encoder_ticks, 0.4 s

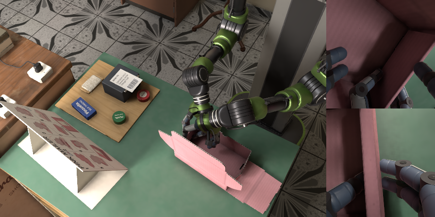R joints -8 -8 112 38 -72 85, 514 -107 822, 50 0 -87, 0 -100 1, 4, tips 0 -15 143, 12 6 144, -12 6 144. L joints -24 9 103 30 -64 142, 546 -54 878, 18 -20 -96, 49 -83 27, 80, tips 0 49 146, 12 -48 147, -12 -47 147. Torso joints 610. Base. Camera 1061 255 1989, -41 -37 -83, -63 78 -4
1959,1951,3318,2476,1225,3012,4,0,-15,143,12,6,144,-12,6,144,1780,2145,3215,2393,1320,3660,80,0,49,146,12,-48,147,-12,-47,147,610,0,0,2048

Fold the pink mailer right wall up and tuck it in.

1960,1953,3315,2477,1225,3011,0,0,-1,137,12,-5,139,-12,-5,139,1785,2138,3187,2405,1348,3637,80,0,50,146,12,-48,146,-12,-48,147,610,0,0,2048
